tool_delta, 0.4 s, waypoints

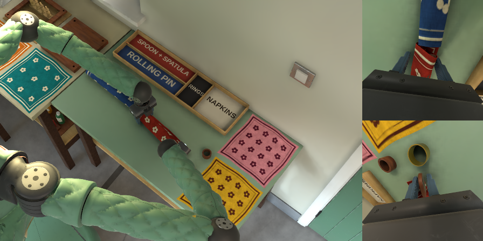R 10 1785 765, 25 94 23, -70 34 -63, 22. L -155 1787 969, 0 100 1, 76 -1 64, 62. Base. Camera 1809, 0 88 47, 100 0 0

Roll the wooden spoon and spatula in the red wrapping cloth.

R500500501501500500492 L500500500500500500494 B500500500
